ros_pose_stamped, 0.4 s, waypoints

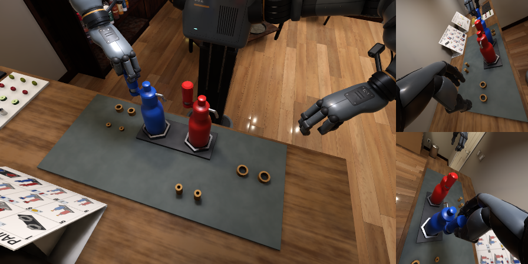R 513 -168 302, 1 -1 -100, 51 86 -1, 24, tips 16 25 123, 25 67 124, 6 64 124, -13 42 57. L 539 368 308, 0 0 -100, -51 86 0, 48, tips 17 -15 124, 26 -79 124, 6 -79 125, -13 -40 66. Base. Camera 910 147 704, -54 -13 -83, -28 96 4
right_pose: {position: {x: 0.5133, y: -0.1685, z: 0.3024}, orientation: {x: 0.265, y: 0.964, z: -0.005, w: 0.004}}
right_gripper: {position: 0.0240}
right_thumb: {thumb_x: 0.0163, thumb_y: 0.0250, thumb_z: 0.1232}
right_index: {index_x: 0.0253, index_y: 0.0666, index_z: 0.1244}
right_middle: {middle_x: 0.0056, middle_y: 0.0643, middle_z: 0.1244}
right_ring: {ring_x: -0.0134, ring_y: 0.0417, ring_z: 0.0573}
left_pose: {position: {x: 0.5393, y: 0.3682, z: 0.3078}, orientation: {x: -0.265, y: 0.964, z: -0.001, w: 0.001}}
left_gripper: {position: 0.0476}
left_thumb: {thumb_x: 0.0168, thumb_y: -0.0147, thumb_z: 0.1236}
left_index: {index_x: 0.0264, index_y: -0.0786, index_z: 0.1244}
left_middle: {middle_x: 0.0056, middle_y: -0.0788, middle_z: 0.1246}
left_ring: {ring_x: -0.0131, ring_y: -0.0402, ring_z: 0.0664}
base: {forward: 0.0000, left: 0.0000, turn_left: 0.000}

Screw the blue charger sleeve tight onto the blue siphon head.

right_pose: {position: {x: 0.5123, y: -0.1681, z: 0.3022}, orientation: {x: 0.592, y: 0.806, z: -0.008, w: 0.003}}
right_gripper: {position: 0.0090}
right_thumb: {thumb_x: 0.0195, thumb_y: 0.0498, thumb_z: 0.1159}
right_index: {index_x: 0.0244, index_y: 0.0549, index_z: 0.1211}
right_middle: {middle_x: 0.0056, middle_y: 0.0528, middle_z: 0.1199}
right_ring: {ring_x: -0.0134, ring_y: 0.0427, ring_z: 0.0563}
left_pose: {position: {x: 0.5396, y: 0.3682, z: 0.3077}, orientation: {x: -0.265, y: 0.964, z: 0.000, w: 0.001}}
left_gripper: {position: 0.0471}
left_thumb: {thumb_x: 0.0167, thumb_y: -0.0147, thumb_z: 0.1235}
left_index: {index_x: 0.0263, index_y: -0.0790, index_z: 0.1245}
left_middle: {middle_x: 0.0056, middle_y: -0.0794, middle_z: 0.1246}
left_ring: {ring_x: -0.0132, ring_y: -0.0401, ring_z: 0.0665}
